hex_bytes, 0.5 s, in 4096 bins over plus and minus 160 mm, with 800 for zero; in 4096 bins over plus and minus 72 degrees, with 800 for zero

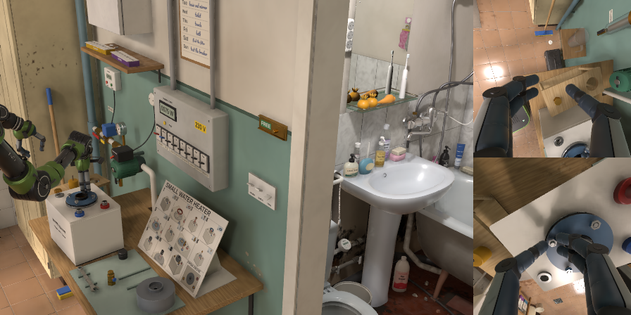R -607 969 1908, 1 100 -1, 29 -1 -96, 12, tips 0 -15 145, 12 15 146, -12 14 147. L -867 886 2089, 11 94 33, 91 -22 35, 42, tips 0 30 146, 12 -28 146, -12 -29 147. Base. Camera 1207, 0 40 92, 100 -1 0

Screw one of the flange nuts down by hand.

7F5801822808808189F8A8008377FF8007BF8018007B3802800800800800800800AAC800800800800800800800800800800800800
